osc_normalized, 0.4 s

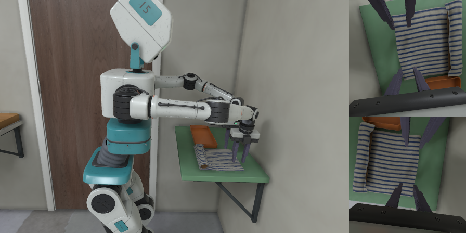R 578 -45 43, -1 13 -99, 100 -8 -2, 37. L 589 107 42, -2 0 -100, -100 7 2, 37. Base. Camera 130 -967 548, 12 95 -29, 99 -10 6

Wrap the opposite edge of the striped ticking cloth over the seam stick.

[0.123, -0.007, -0.049, 0.000, 0.000, 0.000, 0.41, 0.126, -0.009, -0.055, 0.008, 0.001, -0.001, 0.37, 0.000, 0.000, 0.000]
